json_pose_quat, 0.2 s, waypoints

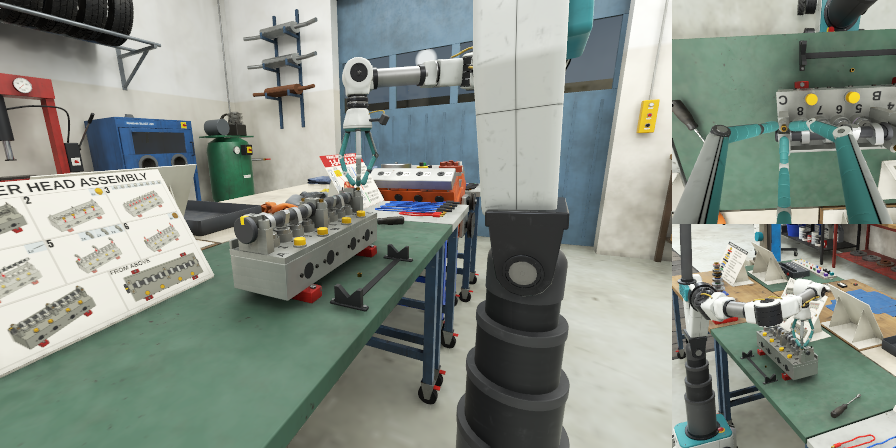R 451 -320 981, 1 1 -100, 49 87 1, 18, tips 0 -16 199, 13 8 199, -13 8 200. Base. Camera -12 522 1083, 53 -82 -23, -84 -54 -4
{"arm": {"position": [0.451, -0.320, 0.981], "rotation": [0.003, 0.253, 0.967, 0.005], "gripper": 0.018, "thumb": [0.000, -0.016, 0.199], "index": [0.013, 0.008, 0.199], "middle": [-0.013, 0.008, 0.200]}, "base": [0.000, 0.000, 0.000]}

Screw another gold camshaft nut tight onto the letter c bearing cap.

{"arm": {"position": [0.452, -0.320, 0.985], "gripper": 0.020, "index": [0.015, 0.009, 0.199], "middle": [-0.014, 0.008, 0.199]}}
